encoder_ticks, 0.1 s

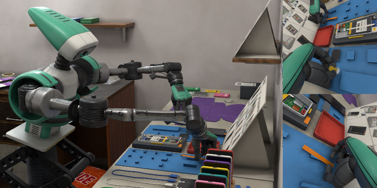R joints 105 22 -93 41 126 -68 -69, 706 -121 9, 4 0 -100, 19 98 1, 7, tips 17 31 106, 18 63 108, 7 44 74, -10 40 66, -21 39 59. L joints 95 60 -69 105 95 -65 -13, 562 164 74, 0 0 -100, -57 82 0, 4, tips 15 -36 125, 24 -55 126, 6 -56 125, -10 -43 56, -22 -42 51. Torso joints 129. Base. Camera 907 -1483 614, -29 92 -25, 96 29 -2
3247,2298,986,2511,3479,1274,1265,7,17,31,106,18,63,108,7,44,74,-10,40,66,-21,39,59,3125,2725,1262,3237,3124,1304,1906,4,15,-36,125,24,-55,126,6,-56,125,-10,-43,56,-22,-42,51,129,0,0,2048

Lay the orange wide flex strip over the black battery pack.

3242,2297,988,2508,3478,1276,1261,8,17,30,107,18,63,108,7,43,73,-10,40,66,-21,39,58,3125,2726,1262,3237,3124,1304,1906,0,16,-47,121,22,-47,123,6,-51,123,-10,-43,57,-21,-42,51,129,0,0,2048
